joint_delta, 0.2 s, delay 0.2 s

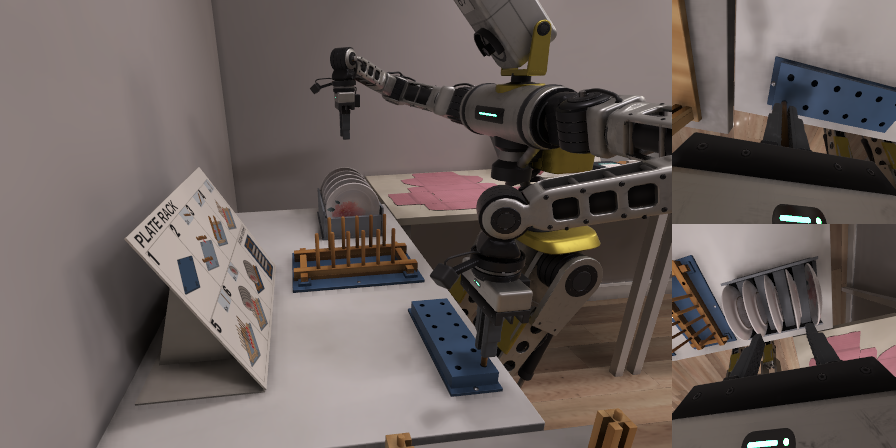R joints 109 70 -86 109 -76 108 46, 381 -330 282, 0 0 -100, -9 -100 0, 58. L joints 72 90 -88 115 -97 75 21, 329 418 66, 0 0 -100, -8 -100 0, 8. Torso joints 401. Base. Camera 627 855 447, -16 -92 -35, -98 19 -3

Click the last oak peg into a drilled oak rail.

R500500500499500500500500 L572482604530574662539492 B500500500
